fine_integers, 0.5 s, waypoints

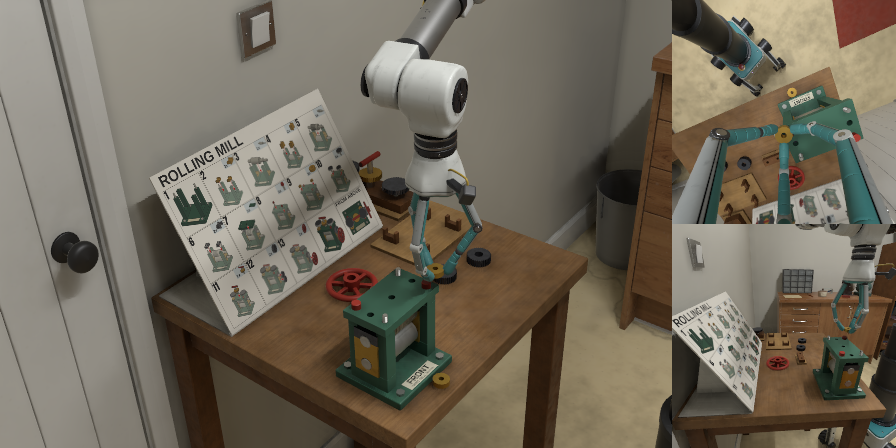R 425 2 182, 0 0 -100, 97 24 0, 20, tips 0 -16 199, 14 8 200, -15 9 199. Base. Camera 198 1083 972, 28 -79 -54, -95 -30 -6
42548,211,18173,19314,24756,-46,2026,0,-1649,19901,1389,835,19964,-1450,866,19877,0,0,0

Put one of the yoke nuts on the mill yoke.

47897,10007,18431,9403,29967,-15,564,0,-339,19495,-250,-334,19326,50,-234,19277,-8,12,1
